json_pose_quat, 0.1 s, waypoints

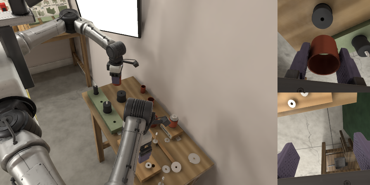R 350 -390 249, 0 0 -100, 0 -100 0, 94. L 508 62 164, 0 0 -100, -62 -79 0, 46. Base. Camera 131 -699 842, 42 61 -67, 85 -53 6
{"right": {"position": [0.350, -0.390, 0.249], "rotation": [0.000, 1.000, 0.000, 0.000], "gripper": 0.094}, "left": {"position": [0.508, 0.062, 0.164], "rotation": [0.001, -0.945, 0.327, -0.001], "gripper": 0.046}, "base": [0.000, 0.000, 0.000]}

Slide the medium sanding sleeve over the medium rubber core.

{"left": {"position": [0.432, -0.001, 0.156], "rotation": [0.002, -0.945, 0.328, -0.001], "gripper": 0.044}}
